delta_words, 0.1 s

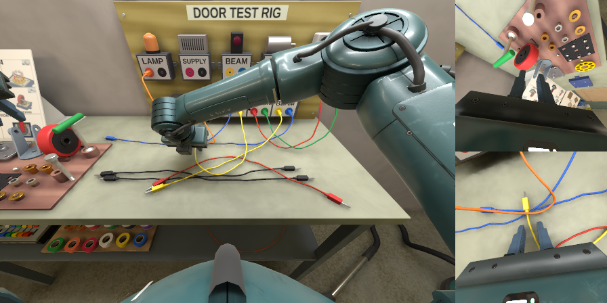R -107 313 395, 4 82 58, 100 0 -7, 24. L -468 153 296, -33 82 46, -81 0 -59, 24. Base. Head 0 40. Camera 333, 0 64 77, 100 0 0

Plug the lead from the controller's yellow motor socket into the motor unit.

R right 0 close 24 L right 0 B500500500 E500500
